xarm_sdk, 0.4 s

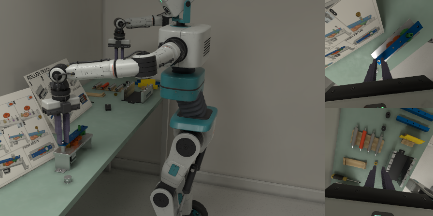R 515 -310 184, 0 0 -100, -98 -22 0, 20. L 343 646 119, 0 0 -100, -53 -85 0, 16. Base. Camera -357 1781 719, 25 -91 -33, -96 -28 4
right.set_servo_cartesian([514.9, -309.5, 184.0, -179.9, 0.1, -77.5])
right.set_gripper_position(132)
left.set_servo_cartesian([342.6, 645.6, 118.9, -180.0, 0.1, -32.2])
left.set_gripper_position(105)
base.move(0.0, 0.0, 0.0)

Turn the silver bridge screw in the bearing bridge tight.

left.set_servo_cartesian([342.8, 645.2, 119.0, -179.9, 0.0, 19.2])
